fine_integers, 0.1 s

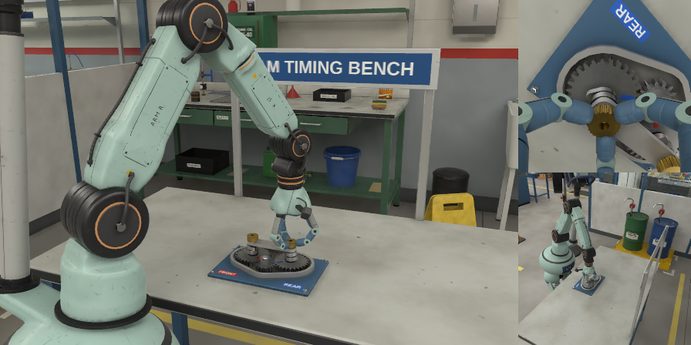R 399 -107 68, 0 0 -100, -43 90 0, 22, tips 0 -19 132, 16 8 132, -16 10 132. Base. Camera -507 -695 581, 77 57 -29, 59 -80 -2
39892,-10670,6784,6950,-30603,-21,2165,0,-1943,13165,1638,849,13175,-1553,1021,13199,0,0,0

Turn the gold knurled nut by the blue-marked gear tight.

39892,-10667,6886,-1013,-31373,-30,670,0,-696,12417,-13,-3,11926,195,-133,11850,2,1,0
